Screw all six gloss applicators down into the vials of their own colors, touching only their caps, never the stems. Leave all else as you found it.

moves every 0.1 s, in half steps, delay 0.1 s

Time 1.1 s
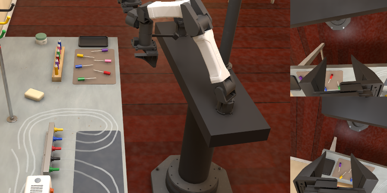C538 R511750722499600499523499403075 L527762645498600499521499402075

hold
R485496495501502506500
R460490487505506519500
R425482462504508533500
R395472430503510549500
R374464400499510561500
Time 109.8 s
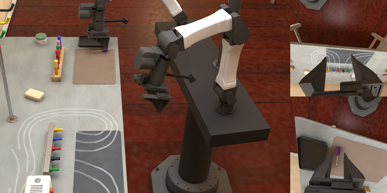C538 R471781702492600496520498402032 L527741544474596492534501406075

R492536497498498502500
R494522499
hold
hold
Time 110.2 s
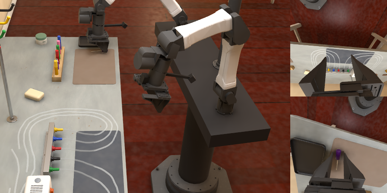C538 R471786702491600496520498402032 L527741544474596492534501406075

R498504498
R500504498500498502479
R500504498
hold
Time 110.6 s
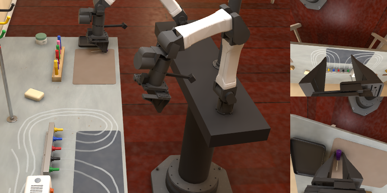C538 R471787702491599496520498402016 L527741544474596492534501406075

hold
hold
R496502499500498500496
hold
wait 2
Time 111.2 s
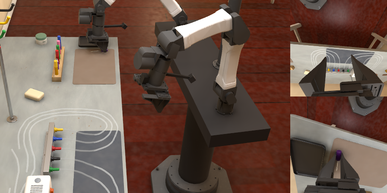C538 R470787701490599496520498402015 L527741544474596492534501406075

R502484500500496500500
R506470501500492498500
R510466500500480498500
R512470500500464498500
R514484499500440500500
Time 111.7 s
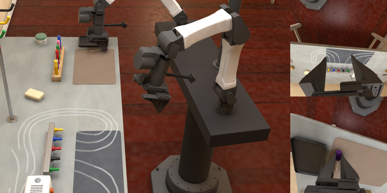C538 R470785701490599496522498403015 L527741544474596492534501406075

R511492496500418502500
R509496494499404504500
R508496491499394504500
R506496491501392506500
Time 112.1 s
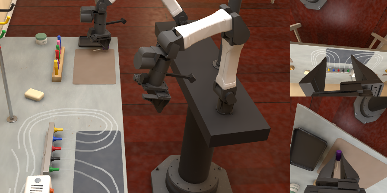C538 R472783701492600494549499413015 L527741544474596492534501406075

R504496489501392506500
R500500488499402506500
R496506487499416506500
R496518487497438504500
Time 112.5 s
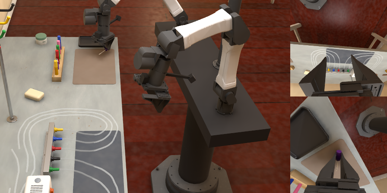C538 R475783700495600492583500445015 L527741544474596492534501406075

R497526491498460502500
R499526494
R501522496498488500500
R501514496
